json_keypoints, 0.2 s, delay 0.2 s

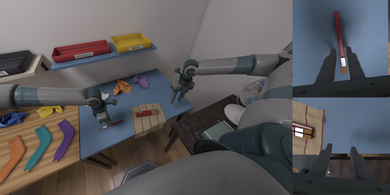R 447 -389 112, 1 8 -100, -13 -99 -8, 46. L 501 82 42, 0 -1 -100, -100 -1 0, 25. Base. Head -23 49. Camera 127 -31 651, 60 -25 -76, -38 -92 0
{"right": {"points": [445.7, -398.3, 231.4, 451.3, -356.8, 114.2, 442.6, -421.9, 109.3]}, "left": {"points": [501.0, 82.4, 162.0, 478.3, 81.4, 42.0, 523.4, 81.8, 42.0]}, "base": [0.0, 0.0, 0.000], "head": [-0.395, 0.858]}

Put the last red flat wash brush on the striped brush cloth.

{"right": {"points": [445.8, -398.3, 231.3, 451.4, -356.8, 114.1, 442.7, -421.9, 109.1]}, "left": {"points": [501.6, 82.7, 140.4, 479.0, 82.1, 20.4, 524.2, 82.5, 20.4]}}
